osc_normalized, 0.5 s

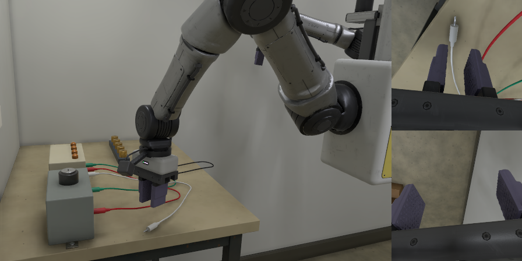R 504 59 357, 7 12 -99, 96 27 9, 94. L 87 604 75, -3 4 -100, 86 51 0, 25. Base. Camera -586 781 405, 90 -36 -24, -36 -93 5

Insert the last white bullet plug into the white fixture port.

[0.000, 0.000, 0.000, 0.000, 0.000, 0.000, -1.00, -0.010, -0.037, 0.002, 0.003, 0.000, 0.060, 0.48, 0.000, 0.000, 0.000]
